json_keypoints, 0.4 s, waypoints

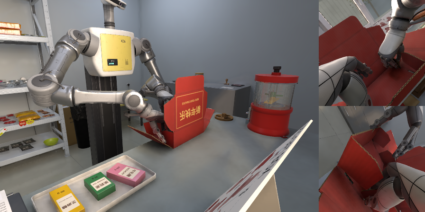R 629 -107 822, 48 1 -88, -1 100 1, 0, tips 17 39 135, 24 53 135, 6 54 133, -11 52 130. L 533 17 880, 33 -9 -94, -91 23 -34, 104, tips 9 9 133, 25 -111 135, 7 -111 136, -11 -111 131. Base. Camera 1114 -641 1165, -68 69 -25, 71 70 0
{"right": {"points": [571.4, -109.0, 927.5, 629.1, -117.4, 822.1, 628.8, -97.4, 822.3], "thumb": [16.7, 39.4, 134.7], "index": [24.1, 53.1, 135.4], "middle": [5.7, 53.6, 133.5], "ring": [-11.1, 52.5, 130.2]}, "left": {"points": [493.4, 27.4, 993.0, 477.1, 31.1, 859.1, 589.6, 2.8, 901.6], "thumb": [8.9, 9.0, 133.3], "index": [24.8, -110.8, 135.3], "middle": [6.7, -110.9, 135.6], "ring": [-11.1, -111.3, 131.5]}, "base": [0.0, 0.0, 0.000]}

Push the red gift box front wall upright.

{"right": {"points": [546.3, -112.2, 894.5, 627.0, -120.9, 805.6, 626.7, -100.9, 805.6], "thumb": [19.1, 61.7, 126.0], "index": [22.3, 42.6, 130.7], "middle": [6.3, 51.9, 132.8], "ring": [-11.1, 52.0, 129.6]}, "left": {"points": [528.9, 27.7, 995.3, 513.0, 31.6, 861.5, 624.6, 3.2, 903.6], "thumb": [8.6, 8.2, 134.1], "index": [24.8, -110.9, 135.8], "middle": [6.7, -111.0, 135.6], "ring": [-10.9, -111.3, 131.4]}}
